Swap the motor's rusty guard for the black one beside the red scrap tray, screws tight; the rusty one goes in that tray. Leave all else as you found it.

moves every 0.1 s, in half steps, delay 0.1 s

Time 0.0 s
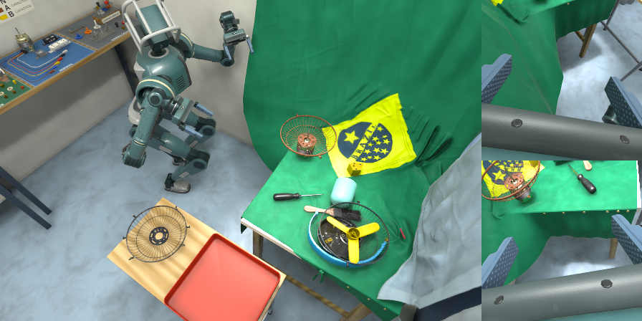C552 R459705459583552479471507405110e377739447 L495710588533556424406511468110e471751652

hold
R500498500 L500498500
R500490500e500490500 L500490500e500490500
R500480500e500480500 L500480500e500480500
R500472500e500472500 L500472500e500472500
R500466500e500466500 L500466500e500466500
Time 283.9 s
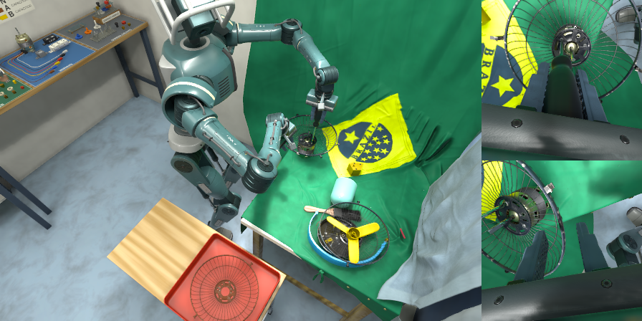C552 R544735455533591527430542442035e508669370 L574715472500600500408500540029e548655542

L500500500502382501500
L500500500502382501500
L500500500500382500500e501494498
L500500500500382500500
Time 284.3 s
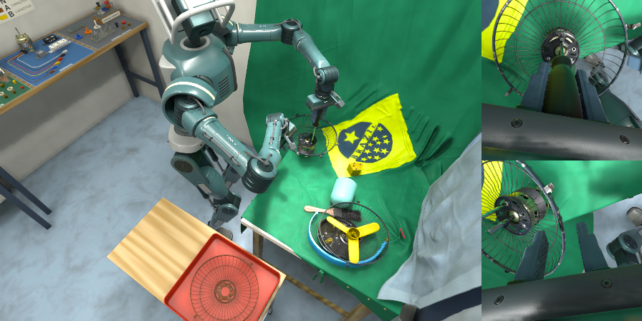C552 R544735455533591527430542442035e508669370 L574715472500600500412500453029e548655542

L500500500500382500500
L500502500501380503500
L500498500501380503500
L498498499502382501500
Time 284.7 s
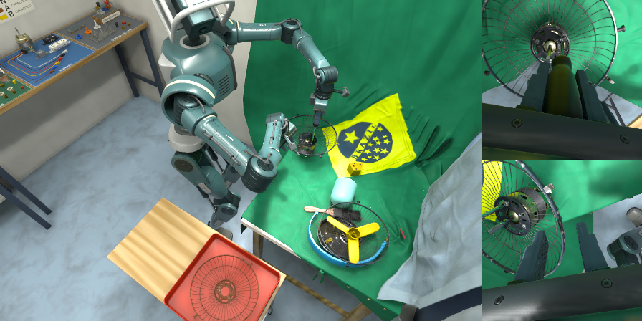C552 R544735455532591527430542442035e508668370 L574715472500600500482500402029e548654542

L500498500500382500500
L500500500500382500500
L500502500502388501500
L500504500502408501500
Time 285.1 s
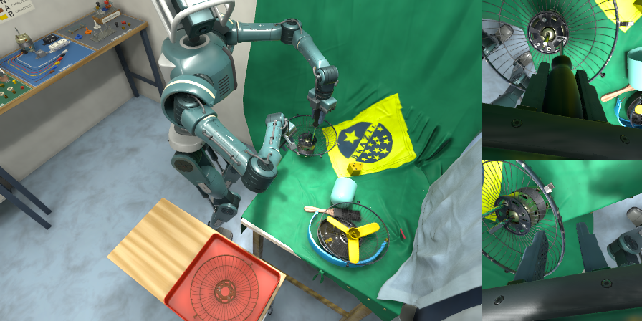C552 R544735455532591527430542442035e508668370 L574715472500600500566500425029e548655543

L500508500500482500500e501500498
L500512500498562499500e502496501
L500508500500604500500
L500506500500616500500
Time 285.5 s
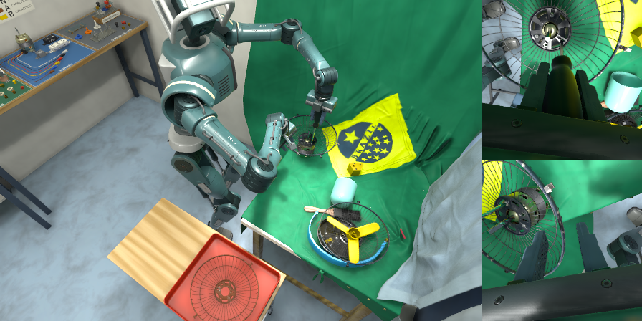C552 R544735455533591527430542442035e508669370 L574716472500600500577500436029e548654542

L499506502500620500500
L499506502498620499500
L499506502500620500500
L500506500500620500500
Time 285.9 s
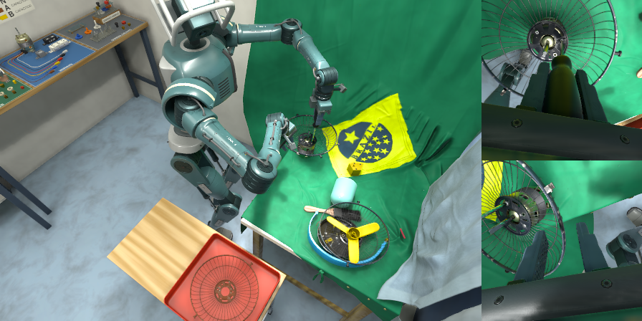C552 R544734455533591527430542442035e508669370 L574716472500600500499500400029e548655542

L500506500500620500500
L499506502500618500500
L499506502500620500500e498498499
L499506502500620500500
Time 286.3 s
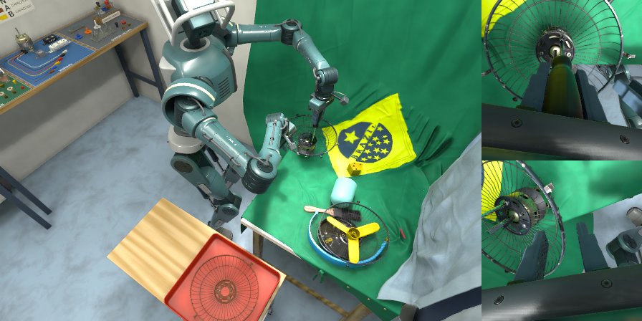C552 R544735455533591527430542442035e508669370 L574716472500600500421500438029e548655542

L500506500500620500500
L500506500500618500500
L500506500500618500500
L499506502500620500500
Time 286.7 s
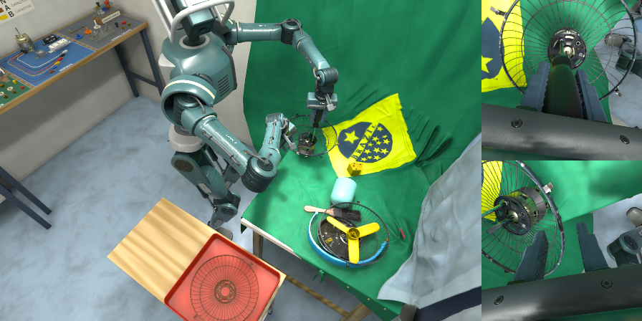C552 R544735455532591527430542442035e508668370 L574716472500600500403500524029e548655542

L497506501501620498500
L500506500501618498500
L500506500500618500500
L500506500500620500500
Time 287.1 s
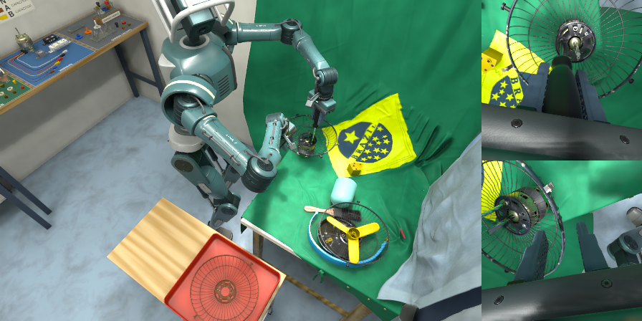C552 R544735455533591527430542442035e508668370 L574716472500600500458500591029e548655542

L500506500500618500500
L500506500500616500500
L499504502500606500500
L499504502498588499500
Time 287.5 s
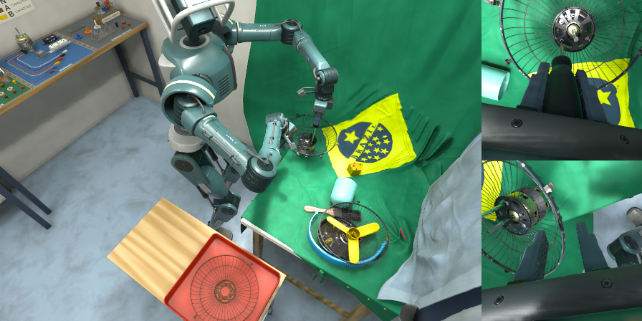C552 R544735455533591527430542442035e508668370 L574717472500600500544500590029e548655542

L500504500500552500500
hold
hold
L499504502500500500500
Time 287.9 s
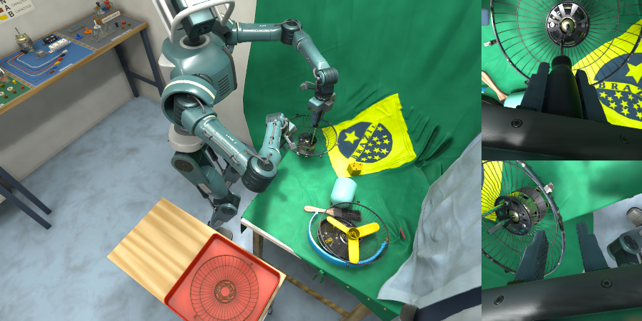C552 R544735455533591527430542442035e508668370 L574717472500600500577500564029e548655542

hold
L500502500500492500500
L500496500500462500500
L500492500502428501500
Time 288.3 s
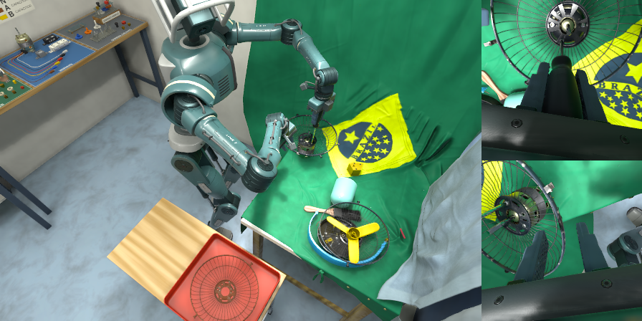C552 R544735455533591527430542442035e508668370 L574717472500600500576500565029e548655542

L500490500502402501500
Re501500498 L500494500500388500500e500492500
L500498500500382500500
L500500500499382502500
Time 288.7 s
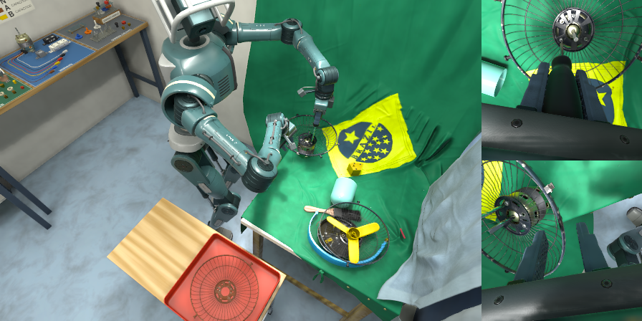C552 R544735455533591527430542442035e508668370 L574715472500600501518499598029e548654542

L501498498500382500500
L500500500500382500500
L500500500500384500500
L500500500499382502500
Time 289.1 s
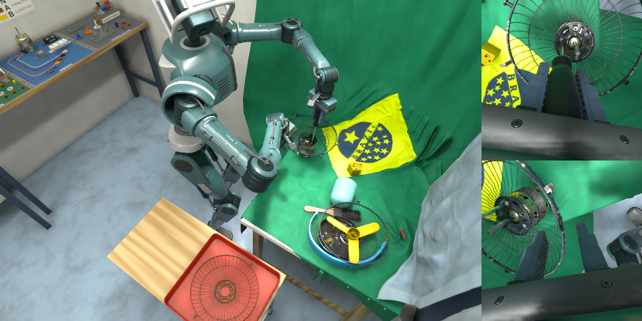C552 R544735455533591527430542442035e508668370 L574715472500600500434500575029e548654542

L500500500499382502500
L499500502502380501500
L499500502502382501500
L500500500502382501500
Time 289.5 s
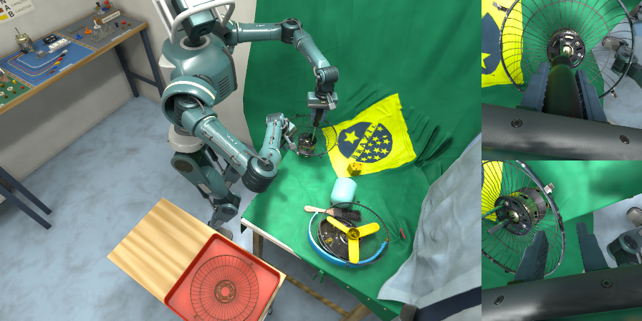C552 R544735455532591527430542442035e508668370 L574715472500600500400500495029e548654542

L500498500500382500500
L500498500500382500500e502490501
L500500500500382500500
L500500500502382501500
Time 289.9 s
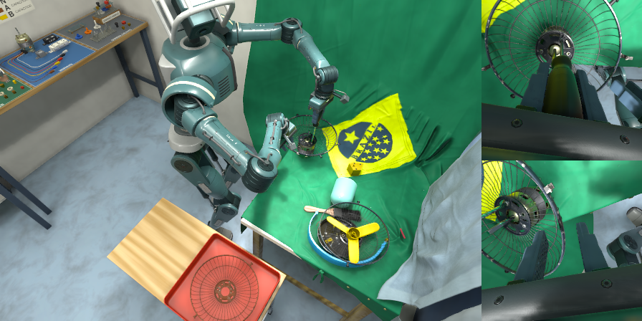C552 R544735455532591527430542442035e508668370 L574715472500600500441500420029e548653542

L498500499501382503500
L498500499499382502500
L500500500500382500500
L500500500502382501500
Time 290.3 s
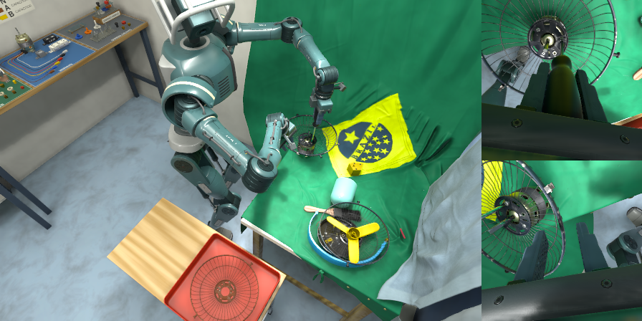C552 R544735455533591527430542442035e508668370 L574715472500600500526500403029e548653542

L500502500502386501500
L500504500500406500500
L500508500500484500500
L500510500500564500500
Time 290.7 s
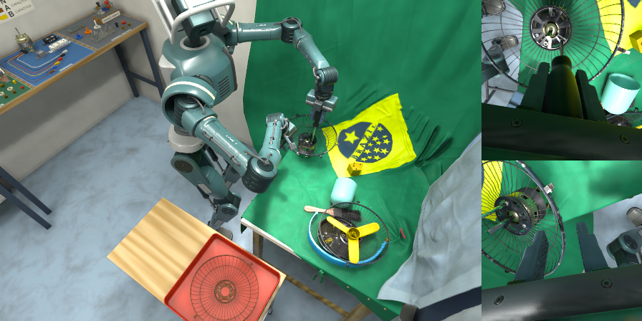C552 R544735455533591527430542442035e508668370 L574716472500600500588500453029e548653542

L500508500500602500500
L500506500500614500500
L499506502500620500500
L499506502500620500500
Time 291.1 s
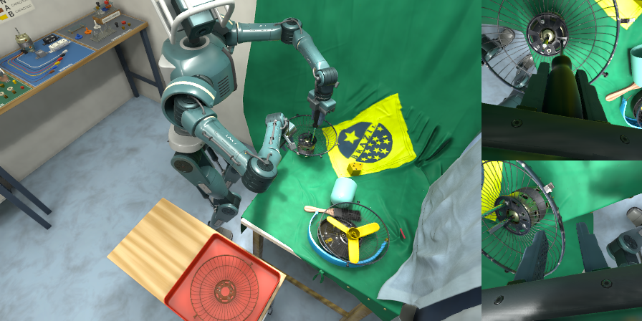C552 R544735455533591527430542442035e508668370 L574717472500600500542500409029e548654542

L499506502500620500500
L500506500500620500500
L500506500500620500500
L499506502500618500500
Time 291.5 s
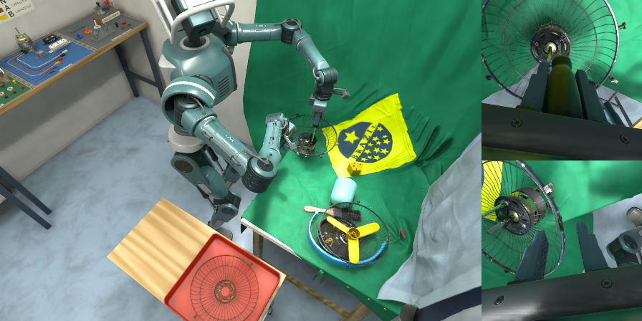C552 R544735455533591527430542442035e508668370 L574717472500600500455500411029e548654542

L499506502500618500500
L499506502500620500500e501496498
L500506500500620500500
L500506500500620500500
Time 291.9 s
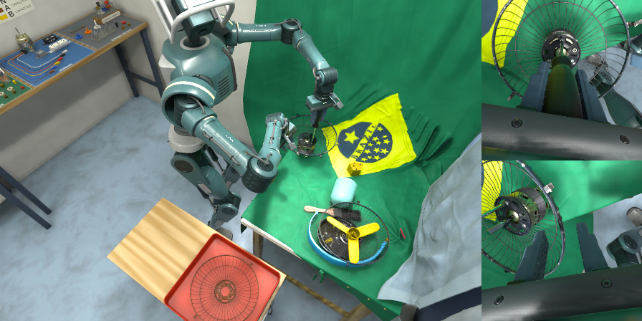C552 R544734455533591527430542442035e508668370 L574717472500600500402500479029e548654542

L500506500500620500500
L500506500500618500500
L500506500500618500500
L500506500500620500500
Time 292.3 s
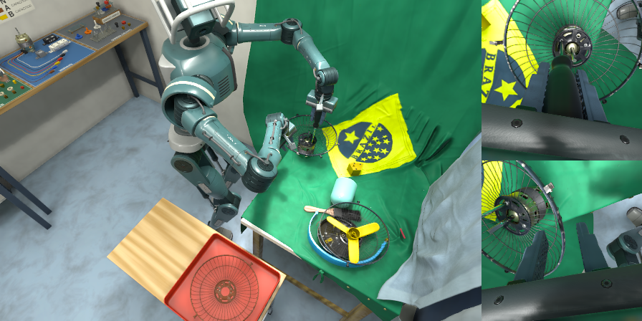C552 R544735455533591527430542442035e508668370 L574717472500600500423500563029e548654542

L499506502500620500500
L499506502500620500500
L499506502500620500500
L500506500501618498500
